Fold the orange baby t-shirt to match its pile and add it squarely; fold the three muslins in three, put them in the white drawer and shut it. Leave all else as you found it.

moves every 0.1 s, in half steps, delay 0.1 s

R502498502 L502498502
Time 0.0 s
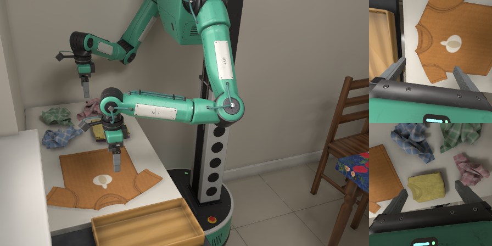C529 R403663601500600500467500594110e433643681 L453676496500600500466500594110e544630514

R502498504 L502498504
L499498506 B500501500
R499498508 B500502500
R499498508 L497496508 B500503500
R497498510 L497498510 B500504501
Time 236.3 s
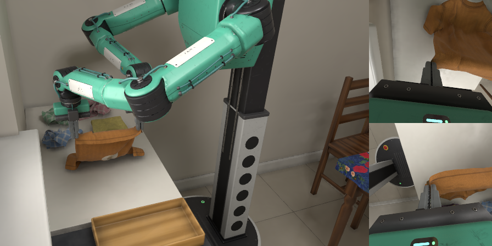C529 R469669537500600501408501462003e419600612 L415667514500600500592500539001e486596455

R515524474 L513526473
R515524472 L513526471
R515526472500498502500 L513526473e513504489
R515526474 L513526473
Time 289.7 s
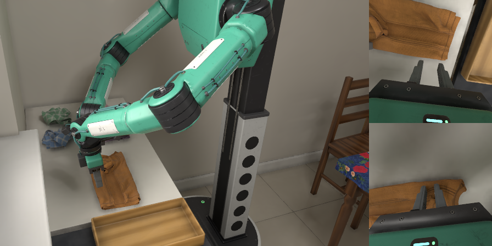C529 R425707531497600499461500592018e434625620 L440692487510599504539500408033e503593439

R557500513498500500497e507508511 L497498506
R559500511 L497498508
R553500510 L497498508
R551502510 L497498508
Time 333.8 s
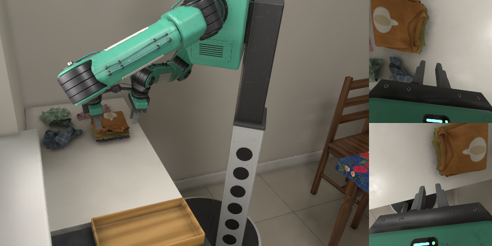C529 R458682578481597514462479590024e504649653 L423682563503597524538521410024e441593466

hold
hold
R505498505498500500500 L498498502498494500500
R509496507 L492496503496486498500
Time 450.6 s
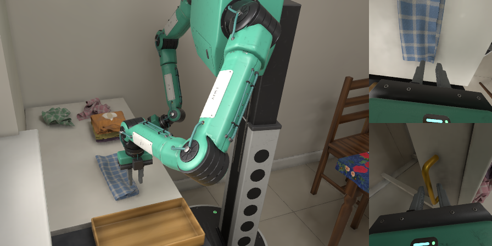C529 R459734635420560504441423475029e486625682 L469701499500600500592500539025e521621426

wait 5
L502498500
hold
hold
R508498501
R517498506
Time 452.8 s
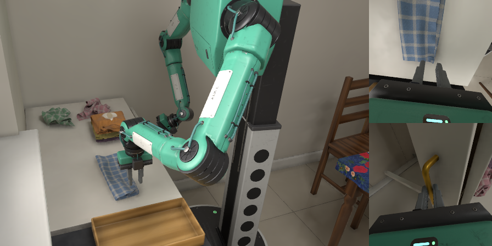C529 R469734639420559504442423475012e491626685 L469701499500600500592500539025e521621426

hold
R521498507
R537498512
R548498518
R552498518
R552498518
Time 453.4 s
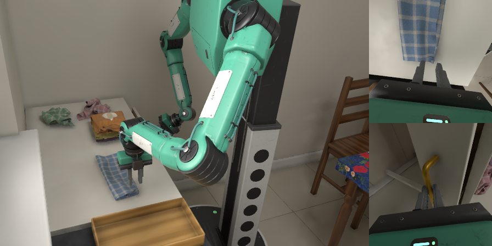C529 R472734641420559504442423475012e492626685 L469701499500600500592500539025e521621426

R550498518
R550496518
R552496518
R552496518
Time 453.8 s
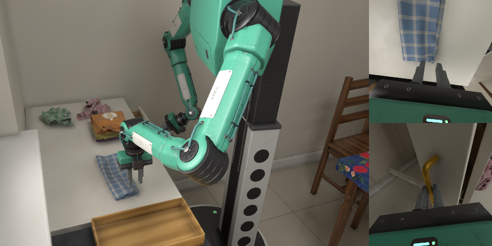C529 R480734644419559504442423474012e496626686 L469701499500600500592500539025e521621426

R552496518
R550496516
R550496516
R552496516
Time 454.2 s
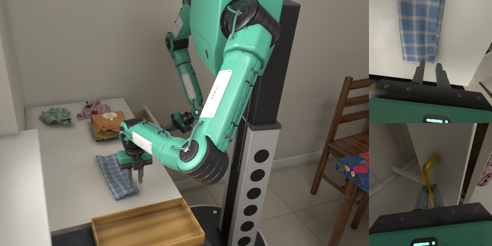C529 R487734647420559504442423474012e499626687 L469701499500600500592500539025e521621426

R552496516
R552496516
R552494516
R545494513
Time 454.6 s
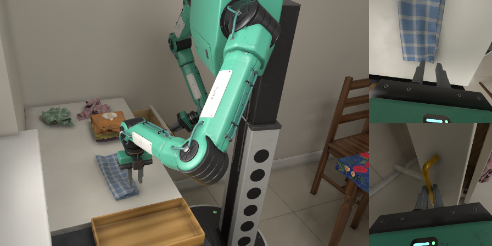C529 R494734651419559504442423474012e503627688 L469701499500600500592500539025e521621426

R530494505
hold
R516494500
hold
R518494500
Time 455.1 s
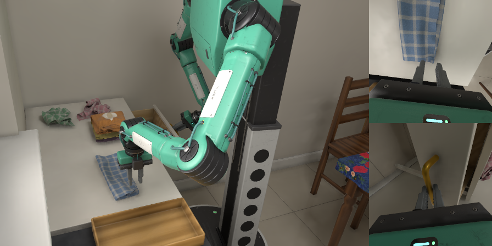C529 R498734652420559504442423474012e504627688 L469701499500600500592500539025e521621426

R524494503
R528494505
R528494505
R528494505
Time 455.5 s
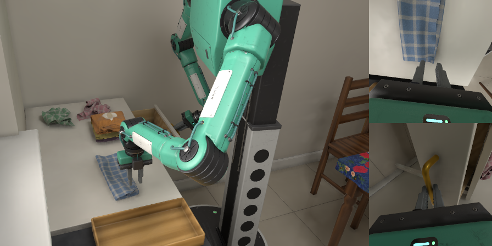C529 R500734653420559504442423474012e505627688 L469701499500600500592500539025e521621426

R528494505
R528494503
R526494503
R528494503
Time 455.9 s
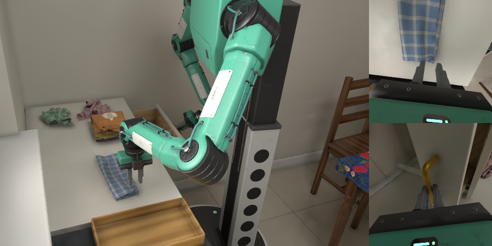C529 R502734654420559504442423474012e506627689 L469701499500600500592500539025e521621426

R528494505
R528494505
R528494505
R528494503
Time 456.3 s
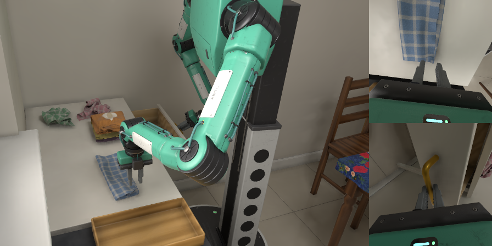C529 R504734655420559504442423474012e507628689 L469701499500600500592500539025e521621426

R528494503
R528494503498500498500
R528494503
R528494503
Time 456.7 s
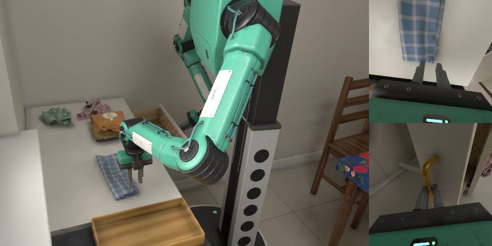C529 R507734656420559504442423474012e509628689 L469701499500600500592500539025e521621426

R528494503
R528494503
R528494503
R528494503
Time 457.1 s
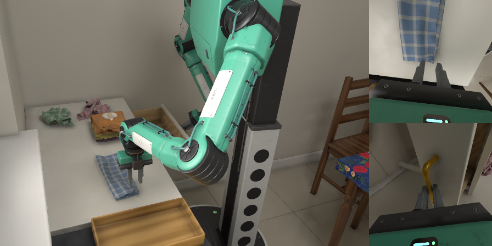C529 R509734657420559504442423474012e510628689 L469701499500600500592500539025e521621426

R528494503
R528494503
R530494503
R530494503
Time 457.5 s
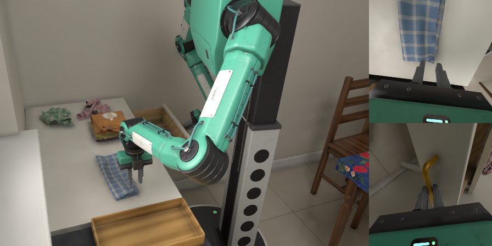C529 R511734658420559504442423474012e511628689 L469701499500600500592500539025e521621426

R530494503
R528494503
R528494503498500498500
R528494503
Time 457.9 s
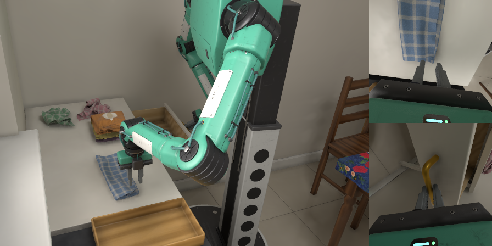C529 R514734659420559504442423474012e512628689 L469701499500600500592500539025e521621426

R528494503
R528494503
R528494503
R528494503
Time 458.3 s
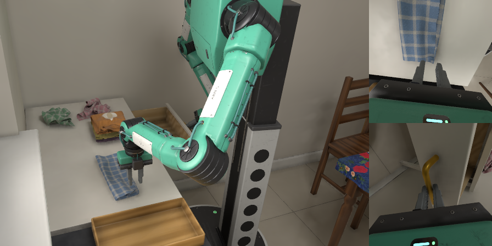C529 R516734660419559504442423474012e514629689 L469701499500600500592500539025e521621426

R528494503
R528494503
R528494503
R528494503
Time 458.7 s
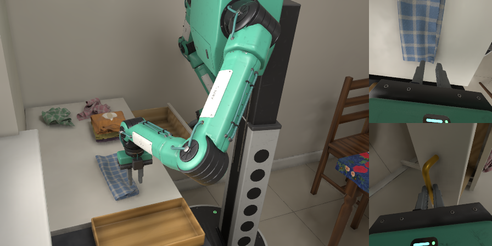C529 R518734661419559504442423474012e515629689 L469701499500600500592500539025e521621426

R530494503
R530494503
R528496503498500498500
R528496503
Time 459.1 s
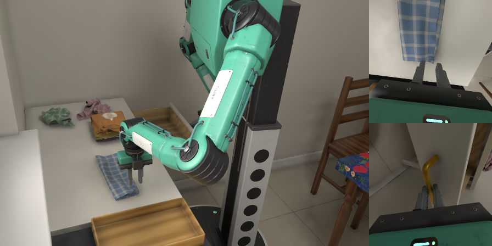C529 R520734662419559503442423474012e516629689 L469701499500600500592500539025e521621426

R528496503
R528496503
R528496503
R528496503
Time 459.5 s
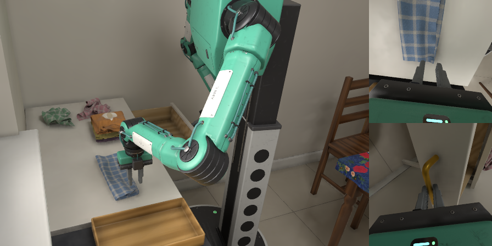C529 R523734663419559503442422474012e518629688 L469701499500600500592500539025e521621426

R532496504
R536496506
R502498500500500500500
hold
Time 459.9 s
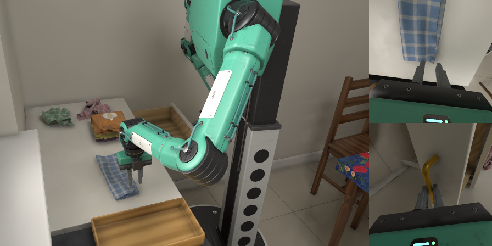C529 R523734663419558503443422474012e518630688 L469701499500600500592500539025e521621426

hold
hold
hold
R500498500
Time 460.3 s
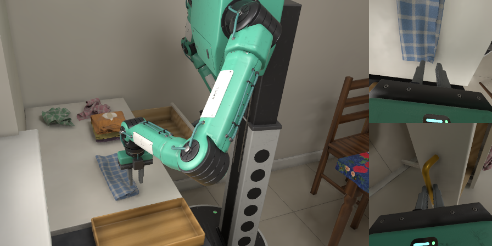C529 R523734663419558503443422474012e518629688 L469701499500600500592500538025e521621426

hold
hold
hold
R498498500500500500518
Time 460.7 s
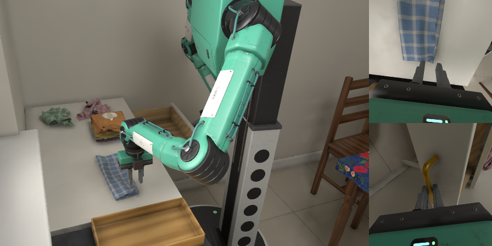C529 R523734663419558503443422474012e518629688 L469701499500600500592500538025e521621426

hold
hold
R502500498
hold
hold
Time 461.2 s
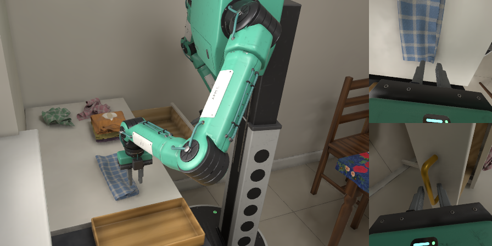C529 R522734663419558503443422474030e518629689 L469701499500600500592500539025e521621426

R508494501
R522484501
R536474498
R542470499
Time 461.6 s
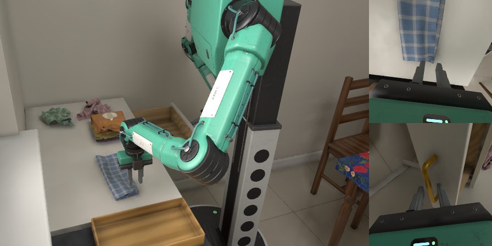C529 R525732663419558503443422474030e518629689 L469701499500600500592500539025e521621426

R537464494502498498500
R522454480509490491500
R512446469514484485500
R508442467516482486500
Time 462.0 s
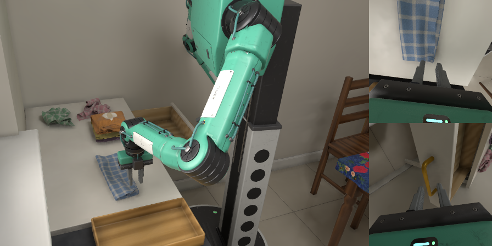C529 R531724660422562502441426468030e520626692 L469701499500600500592500539025e521621426

R510442467516482486500e469470523
R510442465516480484500
R498450462514484484500
R471470452512496483500
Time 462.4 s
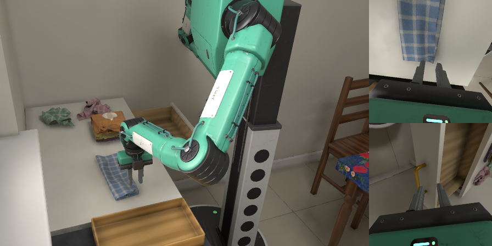C529 R533712652430571500437438452030e514619697 L469701499500600500592500539025e521621426

R446488443510504483500
R435496440510508481500
R436496442510508481497e459504487
R438496442510508481500
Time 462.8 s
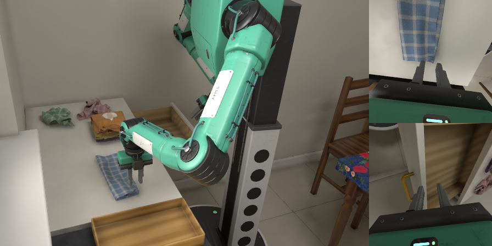C529 R522709641441580508428452450030e507616698 L469701499500600500592500539025e521621426

R436496440510508481500
R436496440510508481500
R438496442510508481500
R438494440510508481500
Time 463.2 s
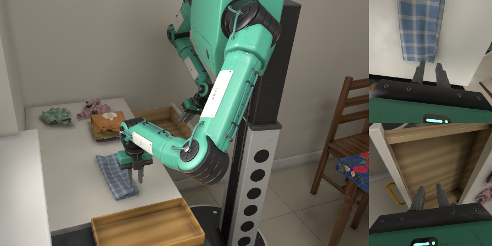C529 R508709629453587517420466451027e499619694 L469701499500600500592500538025e521621426

R447494450510508483500e460522465
R473496473
R493498493
hold
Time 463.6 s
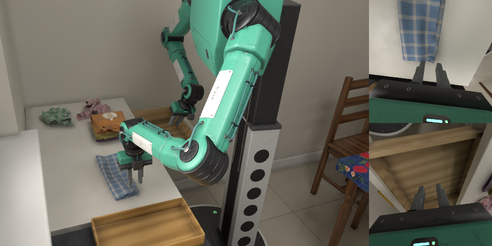C529 R499708620463590524415477454027e492623688 L469701499500600500592500538025e521621426

hold
hold
hold
R500500502
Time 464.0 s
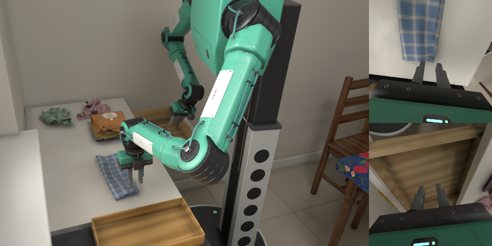C529 R499708621462590524415476454027e492623688 L469701499500600500592500539025e521621426

hold
R502500502
hold
hold
R482490468496500496500
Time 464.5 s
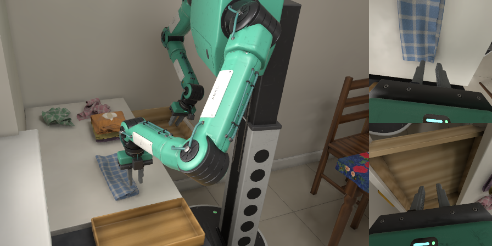C529 R499708621462590524415476454027e492623688 L469701499500600500592500539025e521621426

R461482437491502491500
R449478422489502489500
R451478422491502489500
R453478422491500489500
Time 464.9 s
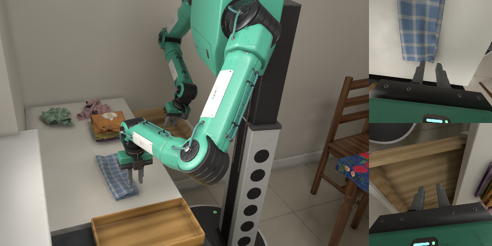C529 R492705611467592520413479456027e488625684 L469701499500600500592500539025e521621426

R453478422489500489497
R450478424489502489500e456512459
R452478424489502489500e457510455
R452476424489502489500
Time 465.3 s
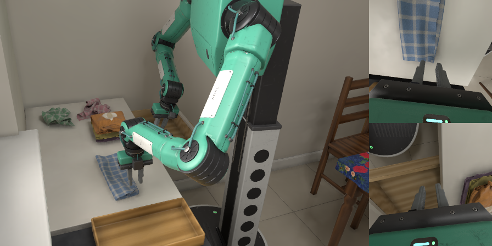C529 R481701595475596513411483458024e481628676 L469701499500600500592500538025e521621426

R450478424491502489500
R448492431493498489500
R443502439493496489500
R440508447495496489500
